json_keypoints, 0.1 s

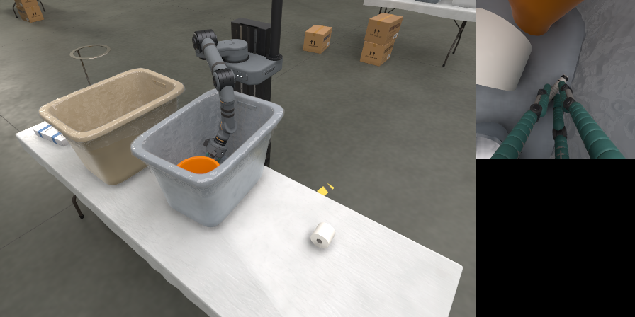R 498 119 788, 52 -18 -84, 79 -28 55, 21. Base. Camera 1316 1010 1898, -60 -48 -64, -61 79 -2
{"arm": {"points": [436.3, 140.7, 888.1, 482.0, 124.6, 776.4, 514.5, 113.2, 798.9]}, "base": [0.0, 0.0, 0.000]}

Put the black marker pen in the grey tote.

{"arm": {"points": [436.6, 140.7, 888.1, 474.3, 127.4, 770.9, 522.7, 110.4, 804.4]}, "base": [0.0, 0.1, 0.000]}
